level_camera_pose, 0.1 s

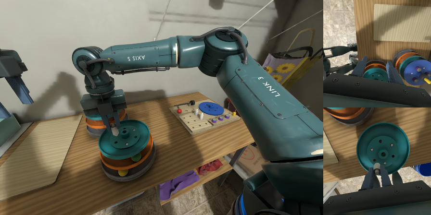R -166 253 280, 0 100 1, 93 0 37, 19. L -365 140 229, -8 100 -1, -17 0 99, 54. Base. Camera 463, 0 54 84, 100 0 0
R458563320500600501593500537019 L409535307492600499483500599054 B500500500

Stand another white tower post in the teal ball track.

R456569319500600500593500537014 L404533306497600499469500595054
